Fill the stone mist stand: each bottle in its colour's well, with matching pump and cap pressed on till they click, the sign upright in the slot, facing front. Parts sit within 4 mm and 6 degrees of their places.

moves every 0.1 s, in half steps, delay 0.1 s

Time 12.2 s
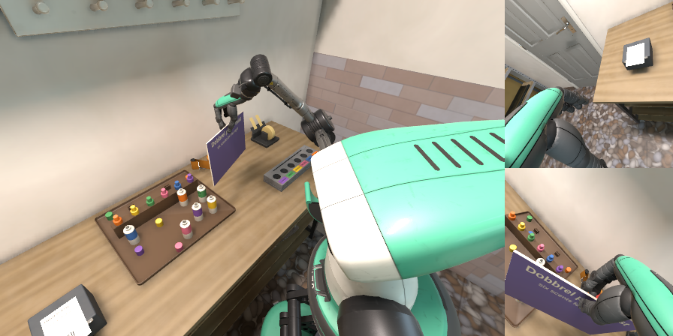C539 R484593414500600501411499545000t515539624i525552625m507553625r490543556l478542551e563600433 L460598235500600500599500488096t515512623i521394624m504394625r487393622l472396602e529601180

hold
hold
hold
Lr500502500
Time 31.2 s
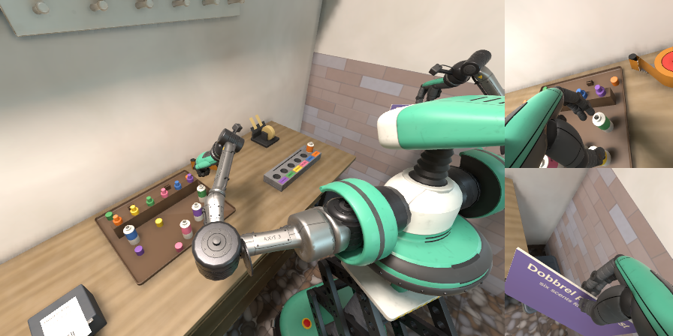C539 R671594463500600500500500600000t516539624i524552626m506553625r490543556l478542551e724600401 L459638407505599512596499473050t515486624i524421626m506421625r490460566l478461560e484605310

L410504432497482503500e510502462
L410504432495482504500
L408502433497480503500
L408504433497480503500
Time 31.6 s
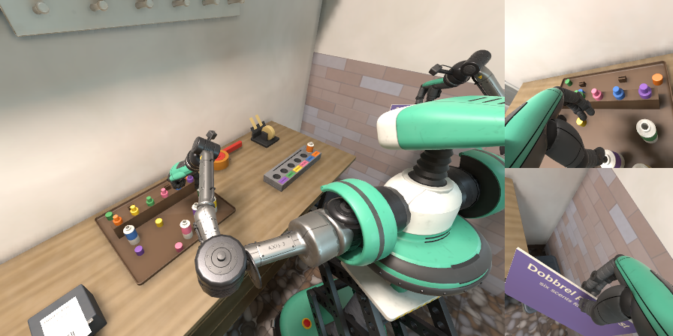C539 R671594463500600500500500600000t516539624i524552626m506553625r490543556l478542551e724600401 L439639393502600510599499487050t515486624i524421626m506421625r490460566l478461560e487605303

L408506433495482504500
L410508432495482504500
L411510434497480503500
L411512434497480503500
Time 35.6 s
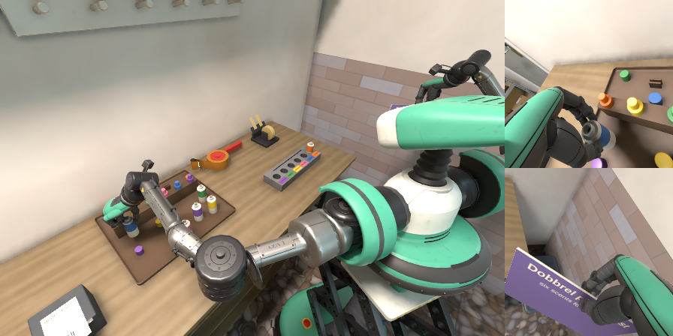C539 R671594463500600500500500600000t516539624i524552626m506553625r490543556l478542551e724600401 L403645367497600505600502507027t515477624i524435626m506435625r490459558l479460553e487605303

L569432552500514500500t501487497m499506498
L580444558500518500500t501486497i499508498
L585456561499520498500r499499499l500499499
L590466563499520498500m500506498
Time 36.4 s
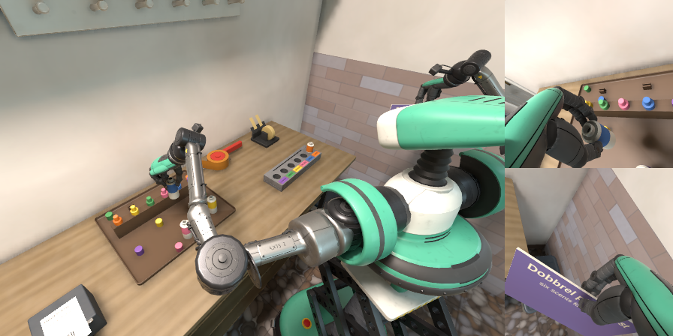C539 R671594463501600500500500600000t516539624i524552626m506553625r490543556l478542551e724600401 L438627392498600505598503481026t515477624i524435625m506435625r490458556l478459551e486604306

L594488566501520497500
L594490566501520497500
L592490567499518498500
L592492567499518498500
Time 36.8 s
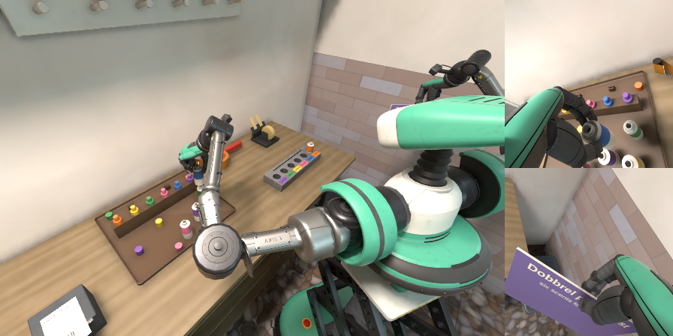C539 R671594463501600500500500600000t516539624i524552626m506553625r490543556l478542551e724600401 L458625407499600505595502468026t515477624i524435625m506435625r490458556l478459551e483605314

L594494566500520500500
L594494566500520500500e489496565
L593496565499518498500e494492566
L593496565501518497500
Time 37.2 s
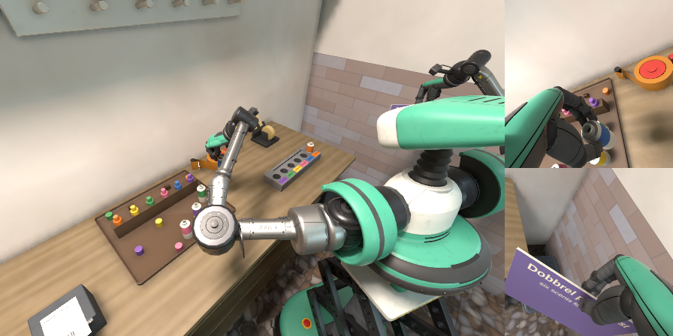C539 R671594463501600500500500600000t516539624i524552626m506553625r490543556l478542551e724600401 L478623421500600505589502455026t515477624i524435625m506435625r490458556l478459551e481605328

L594500566500518500500
L592500567500520500500t500488498i499506498m500504499r499499500
L592500567502520499500t500491498i499505498e512494581
L591500565502518499500
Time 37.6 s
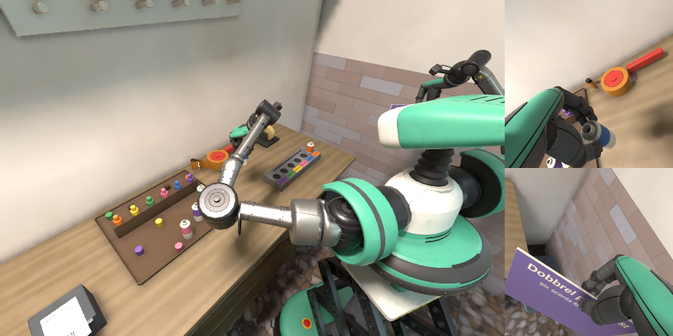C539 R671594463501600500500500600000t516539624i524552626m506553625r490543556l478542551e724600401 L498624435501600505582502443027t514477624i524435625m506435625r490457556l478459551e482604345

L593502565500518500500
L593504565499520498500t501490498i500505499
L593506565501520497500e533496580
L591508565502518499500e535496575
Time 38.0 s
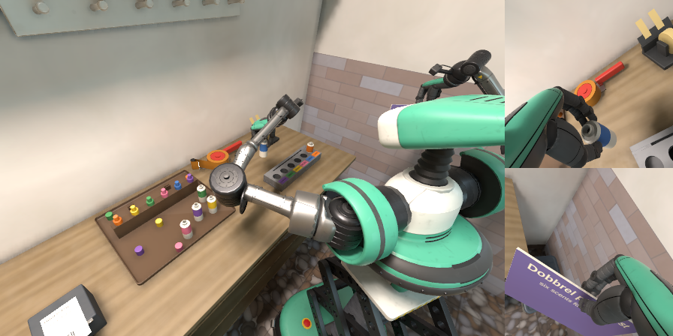C539 R671594463501600500500500600000t516539624i524552626m506553625r490543556l478542551e724600401 L521625451502600504572501431027t514477624i524435625m506435625r490457556l478459551e488604363

L591510565502518499500e541496574
L594512566502520499500i499505499e547498572
L593512565502520499500t502489498i499506499e553498570
L592516563500520500500t502487497m500505498e558502567
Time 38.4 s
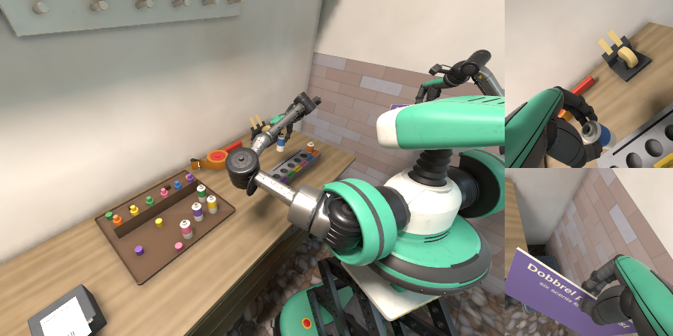C539 R671594463501600500500500600000t516539624i524552626m506553625r490543556l478542551e724600402 L538627463502600504563501422027t514477624i524435625m506435625r490457556l478459551e498603379

L590520563500518500500t502486497i499507498m500506498e560504561
L589528564502518499500e562506556
Ri497490496m499491496 L585540561502516499500e562512550
L578552557502512499500
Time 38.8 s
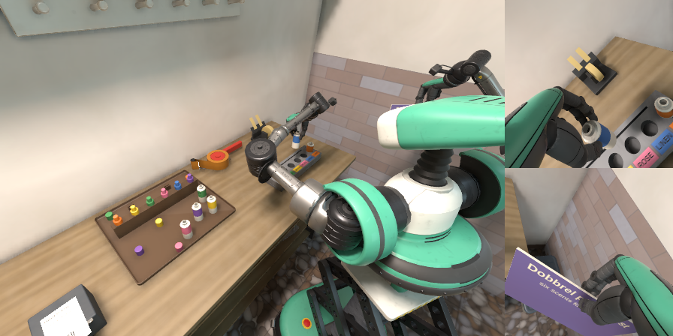C539 R671594463500600500500500600000t516539624i524552626m506553625r490543556l478542551e724600401 L558633477503600503552501415026t515477624i524436625m506435625r490457556l478459551e512604392

L568566548502506499500
L542570530
L519564512
L503538503
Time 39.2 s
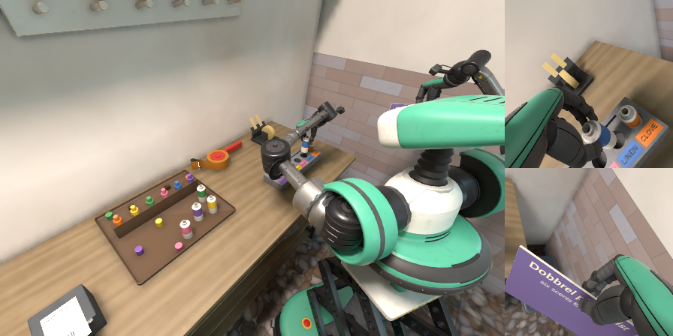C539 R671594463500600500500500600000t516539624i523553626m506552625r490543556l478542551e724600401 L568648484503600503550501413026t515477624i524436625m506435625r490457556l478459551e521610397

L498514501t501491499i499505499m500504499
Lt501491498
hold
Lm500504498
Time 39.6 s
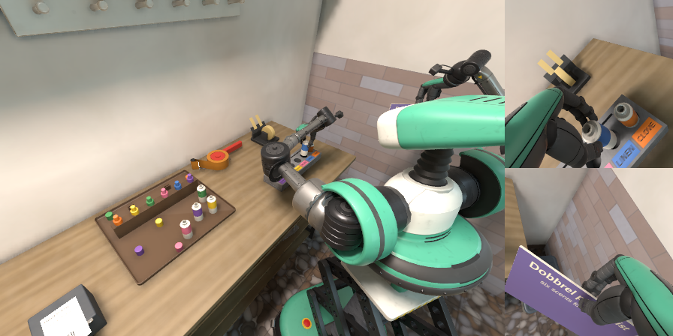C539 R671594463500600500500500600000t516539624i523553626m506552625r490543556l478542551e724600401 L568649484503600504550502413027t515477624i524435626m506435625r490457556l478459551e521611397

L503506501
L503512503
L503516503
L501516502
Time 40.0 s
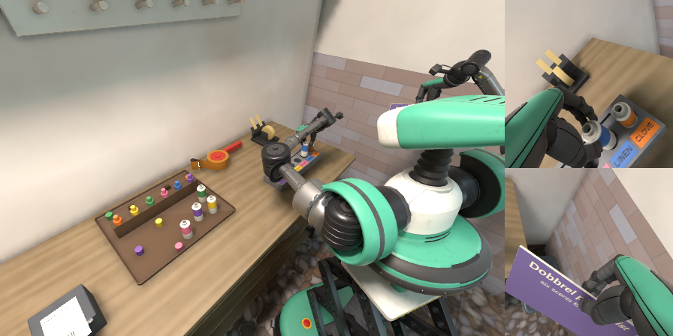C539 R671594463500600500500500600000t516539624i523553626m506552625r490543556l478542551e724600401 L568651484503600503550501413027t515477624i524435626m506435625r490457556l478459551e522612397

L500520500
L499526498e495504498
L499528498
L499526498
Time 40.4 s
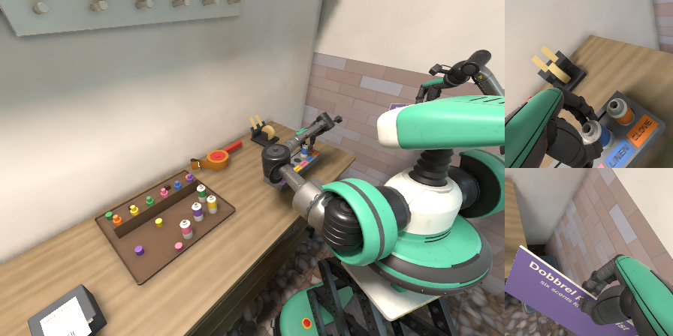C539 R671594463500600500500500600000t516539624i523553626m506552625r490543556l478542551e724600401 L568657484503600504550502413027t515477624i524435626m506435625r490457556l478459551e521614397

L500516500
hold
Lt502489498
hold
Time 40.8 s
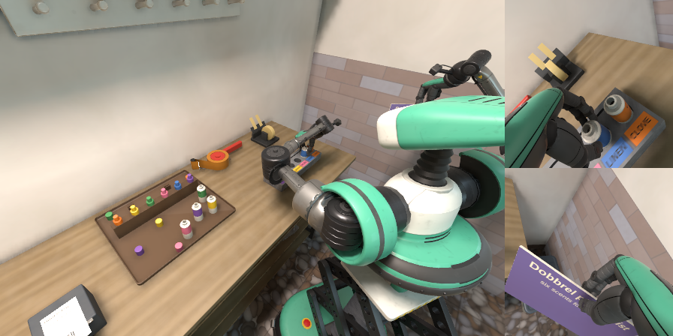C539 R671594463500600500500500600000t516539624i523553626m506552625r490543556l478542551e724600401 L568659484503600504550502413027t515477624i524435626m506435625r490457556l478459551e521615397

hold
hold
Rt502518493m499491495 L500498500t501495499i499503499m500502499
Lt499500500i500501500m500501500
L500498500t500501500i500499500m500499500
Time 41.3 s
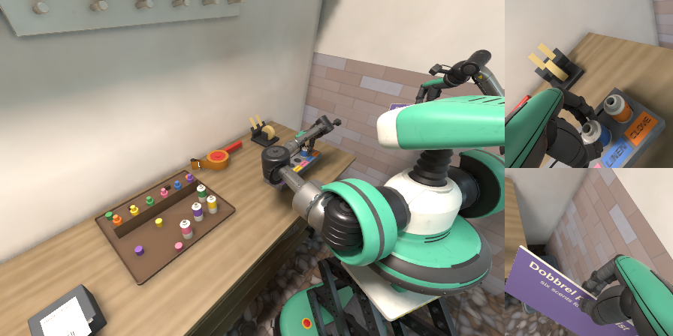C539 R671594463500600500500500600000t516539624i523553626m505552625r490543556l478542551e724600401 L568658484503600504550502413027t515477624i524435626m506435625r490457556l478459551e521615397

Lt500501500i500498500m500498500
Lt500502500i500497500m500497500
Lt500502500
L499494498t500502500i500497500m500497500
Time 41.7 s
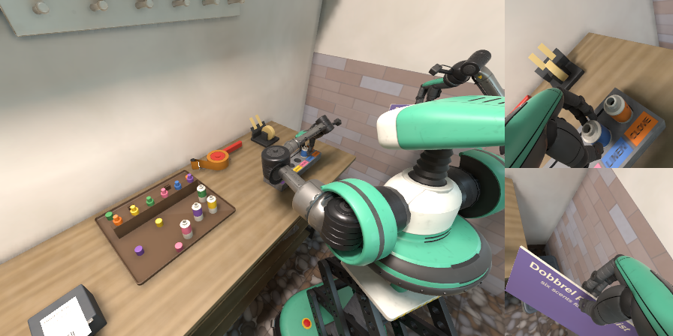C539 R671594463500600500500500600000t515539624i523553626m505552625r490543556l478542551e724600401 L568658485503600504550502413033t515480624i524432626m506432625r490457556l478459551e521615397

L499472498t500507500i500490500m500491500r500500503l501502503
L494446494t500507500i500489499m500489500r500501504l500502505
L472436474500498500500t500504500r500502507l500501504
L447438451500494500500i499496500l500501505
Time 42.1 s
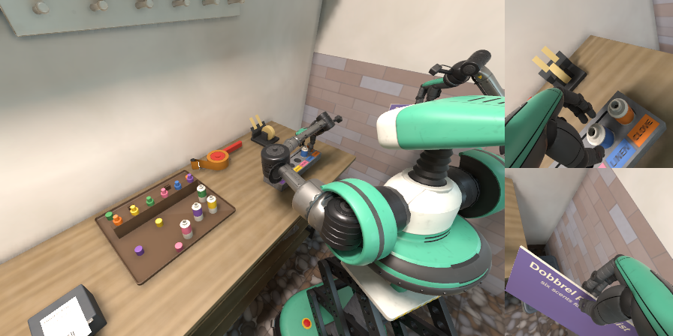C539 R671594463500600500500500600000t515539624i523553626m505552625r490543556l478542551e724600401 L566649482503600504550502414050t515486624i524422625m506422625r490458560l478461555e518611396

Rm500492496 L428452434500488500500r500500503e431480455
L419468427500484500500r500500502l501500504e427486445
L416478424498482501500r500500502l501500502e430492440
L417484423498482501500e435498436
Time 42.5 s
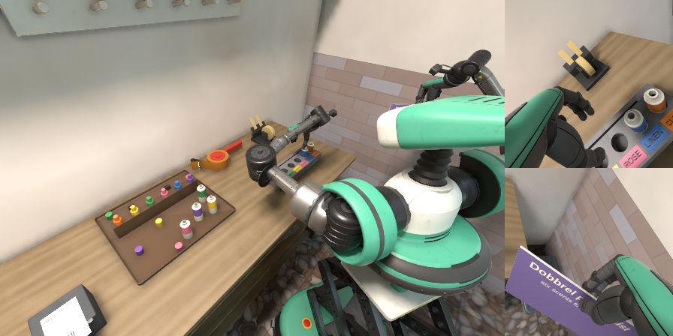C539 R671594463500600500500500600000t515539624i523552626m505552625r490543556l478542551e724600401 L552642470503600505558503418051t515486624i523420626m506421625r490459564l478461559e503608384

L417488423498482501500r500501501e439500430
L417490421498482501500e443498425
L415492422498482501500r500501501e448498421
L415494422497482499500e453500417
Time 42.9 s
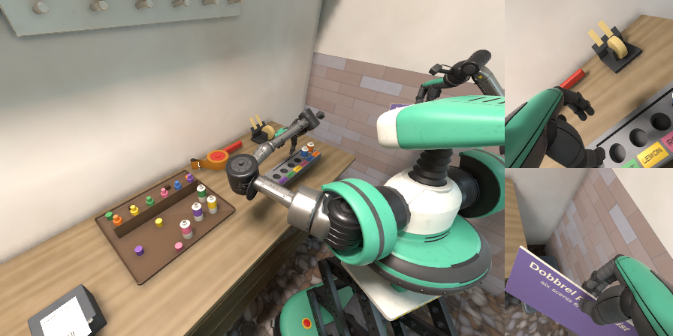C539 R671594463500600500500500600000t515539624i523552626m505552625r490543556l478542551e724600401 L534639454502600506568503427051t515486624i523420626m506421625r490460566l479461560e491608369

L417496421497482499500e458498411
L417496421498482501500
L416496424498482501500
L416498424498482501500
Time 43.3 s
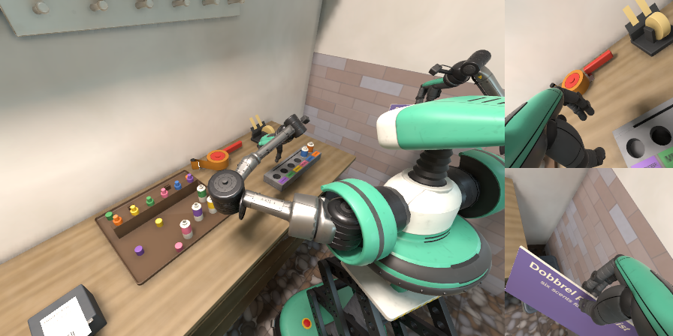C539 R671594463500600500500500600000t515539624i523552626m505552625r490543556l478542551e724600401 L514638435502600506578502437051t515486624i523420626m506421625r490460566l479461560e483608349

L417500421498482501500
L417500421498482501500
L417500423498482501500
Rt501519493 L418500425500482500500
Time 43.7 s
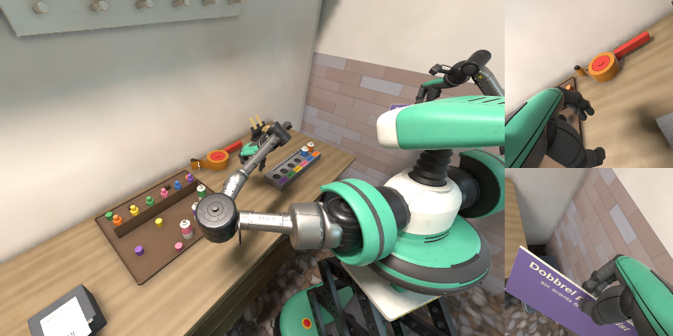C539 R671594463500600500500500600000t515539624i523552626m505552625r490543556l478542551e724600401 L496638419501600505586502448051t515486624i523420626m506421625r490460566l479461560e481607327

L417500423500482500500
L417502423498482501500
L417504423498482501500
L418504425500482500500e531494419
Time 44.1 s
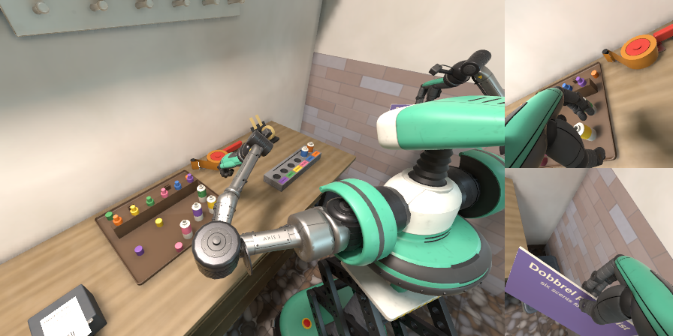C539 R671594463500600500500500600000t515539624i523552626m505552625r490543556l478542551e724600401 L481639405500600505591502458051t515486624i523420626m506421625r490460566l479461560e486605306

L418506425500482500500
L418508425500482500500
L417512423498482501500
L417514423501482502500
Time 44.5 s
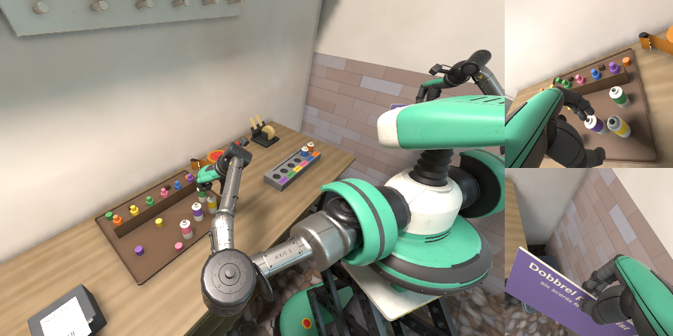C539 R671594463500600500500500600000t515539624i523552626m505552625r490543556l478542551e724600401 L463640388500600506596502471051t515486624i523420626m506421625r490460566l479461560e493604292

L421522426501486502500e534498454
L426530431500490500500e530502464
L446540449
L468544471
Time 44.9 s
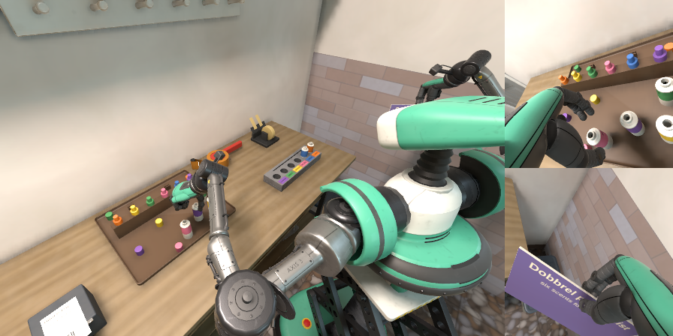C539 R671594463500600500500500600000t515539624i523552626m505552625r490543556l478542551e724600402 L447646373500600506598501480051t515486624i523420626m506421625r490460566l479461560e499603283

L487532488
hold
hold
hold
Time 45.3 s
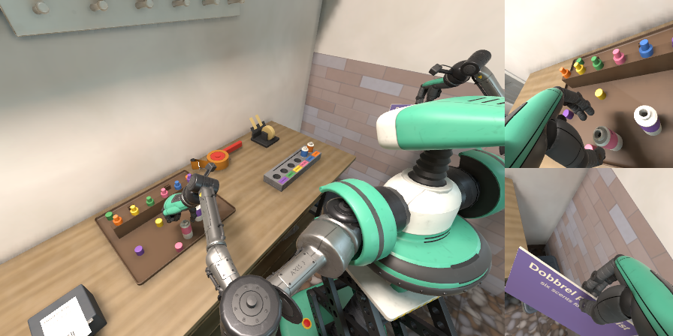C539 R671594463500600500500500600000t515539624i523552626m505552625r490543556l478542551e724600402 L444652371499600506598502480051t515486624i523420626m506421625r490460566l479461560e500603283

L500510500t500497500i500503500m500502500
L499520498t500498500i500501500m500501500
L501524497500498500500t501493500i500504500m500503500r500500499l500499499
L501524497t500496500i500504500m500504500r500499500l500499500
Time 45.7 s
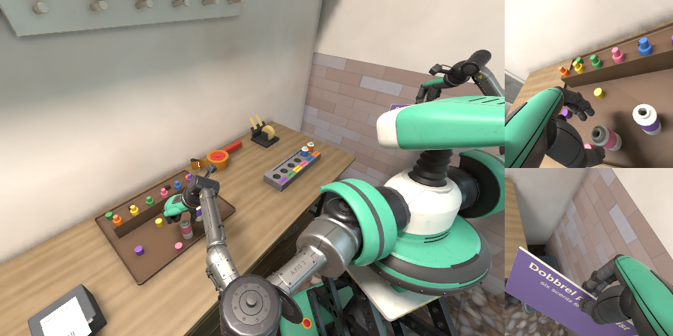C539 R671594463500600500500500600000t515539624i523552626m505552625r490543556l478542551e724600402 L444654371499600506598502480047t515484624i523422626m506422625r490460566l479461559e500603283

L500528500t500496500i500506500m500505500
L500532500t500497500i500506499m500505500l500500501
L500522500t500497500i500506500m500505500
Lt500497500i500505500m500505500r500501500
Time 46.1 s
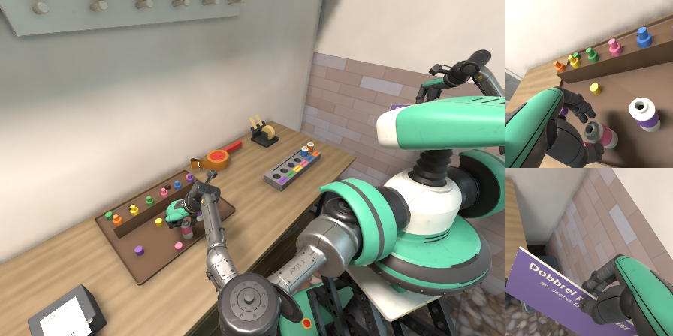C539 R671594463500600500500500600000t515539624i523552626m505552625r490543556l478542551e724600402 L444660371499600505598502481036t515479624i523429625m506428625r490459566l478460560e500602283

Lt500497500i500504500m500505500
Lt500496500i500506500m500505500
Lt500499500m500505500
Li500501500m500501500
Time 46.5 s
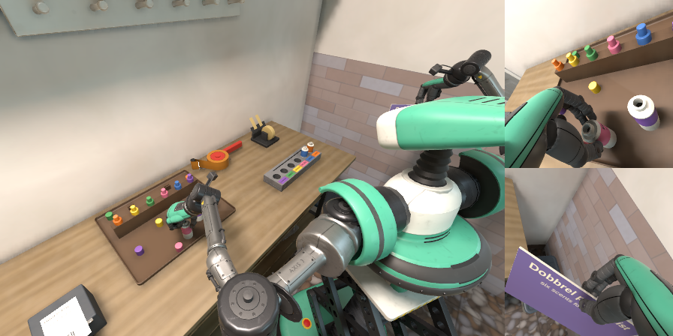C539 R671594463500600500500500600000t515539624i523552626m505552625r490543556l478542551e724600402 L444661371499600506598502481029t515477625i524434626m506433625r490460566l478461560e500602283

Lt500493499i500502499m500501499r500500499l501500499
Lt501486497i499504498m500503498r500500497l501500497
L500496500t501484496i499506498m500506498
L500472500i499507498r500500497l501500497
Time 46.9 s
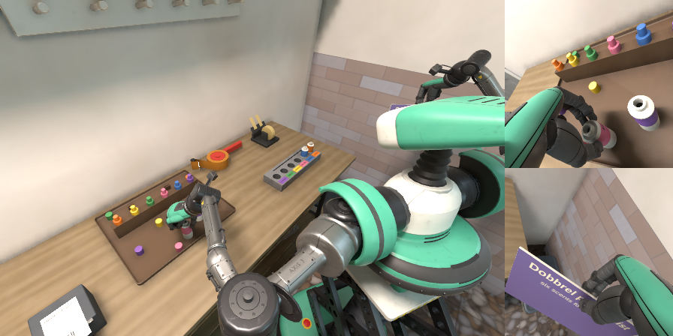C539 R671594463500600500500500600000t515539624i523552626m505552625r490543556l478542551e724600402 L444661371499600506598502481027t515475624i524433625m506433625r490460564l479461557e500602283

L503444503t501486497i499509498m500507498r500500497l501500498
L515418512500502500500l501500498e497508503
L526406525500504500500r500500497l500500498
L542410540500508500500i499508498l500500498
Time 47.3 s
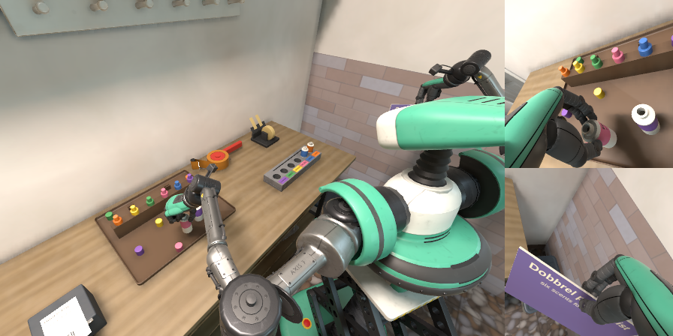C539 R671594463500600500500500600000t515539624i523552626m505552625r490543556l478542551e724600401 L446647372499600506598502480026t515475624i524434625m506434625r490460561l479460555e499603284

L557424554498514501500r500499497l500500498
L570440564498516501500
L575452569499518498500r500499498l500499498
L579462572499518498500
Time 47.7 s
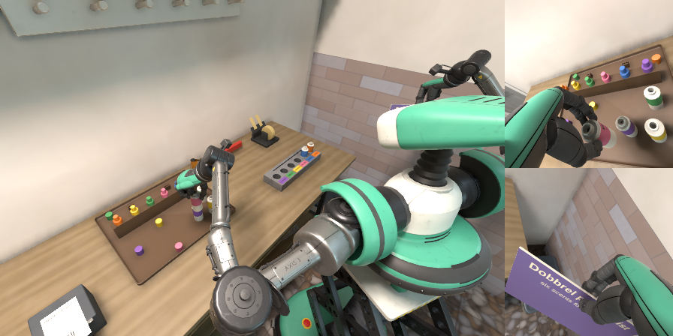C539 R671594463500600500500500600000t515539624i523552626m505552625r490543556l478542551e724600401 L459632384499600505596503471026t515475624i524434625m506434625r490460558l479460553e493603292

L581470573500518500500
L582478575500518500500t502486497r500499499l500499499
L582482575499518498500
L583484577499518498500
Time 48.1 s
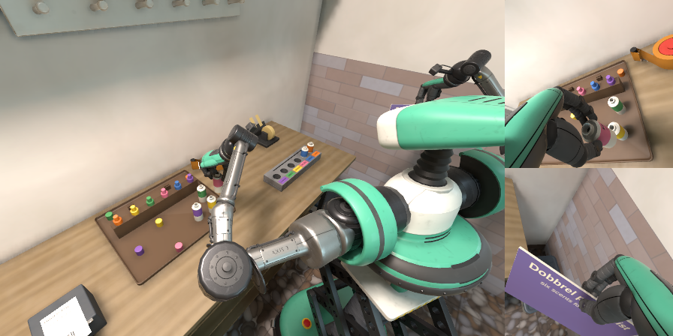C539 R671594463501600500500500600000t515539624i523552626m505552625r490543556l478542551e724600401 L476626400500600505591503458026t515475624i524434625m507434625r490459557l478459551e485604308

L584488576500518500500r499499499
L584492576500518500500e480502598
L584494576501518497500
L583494577502516499500
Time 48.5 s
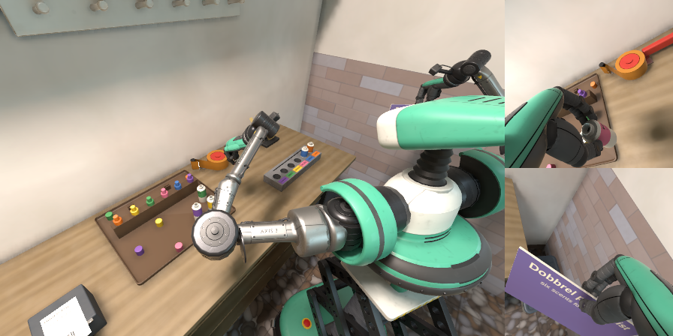C539 R671594463501600500500500600000t515539624i523552626m505552625r490543556l478542551e724600402 L494624416501600505584502446026t516475624i524434625m506434625r490458556l478459551e481605329

L583498577500516500500
L584500576500518500500
L584502576502518499500
L584504574502518499500e526498591
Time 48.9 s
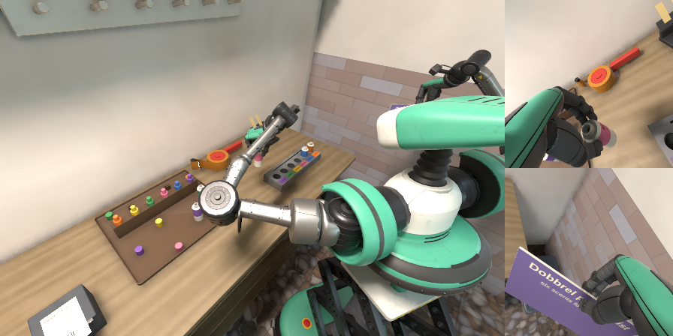C539 R671594463501600500500500600000t515539624i523552626m505552625r490543556l478542551e724600402 L515624434501600504576502435026t516475624i524434625m506434625r490458556l478459551e484605352

L584506574500518500500e534492590
L584510574500518500500e539494586
L584514574502518499500e543500580
L582518575502518499500e545504573
